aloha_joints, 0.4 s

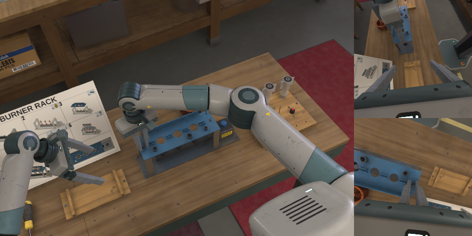R joints 91 -5 -87 59 -91 93 -125, 676 123 136, 0 0 -100, -16 99 0, 15. L joints 73 54 -55 89 108 -91 125, 633 297 196, 0 -56 -83, -100 0 0, 120. Torso joints 654. Base. Camera -32 235 1162, 58 -21 -78, -41 -91 -6
[1.267, 0.945, -0.965, 1.556, 1.883, -1.591, 2.189, 0.94, 1.593, -0.092, -1.520, 1.024, -1.580, 1.618, -2.182, 0.11, 0.654, 0.000, 0.000, 0.000]

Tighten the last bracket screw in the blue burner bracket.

[1.267, 0.945, -0.965, 1.556, 1.883, -1.591, 2.189, 0.94, 1.595, -0.096, -1.524, 1.015, -1.574, 1.619, -2.896, 0.00, 0.654, 0.000, 0.000, 0.000]
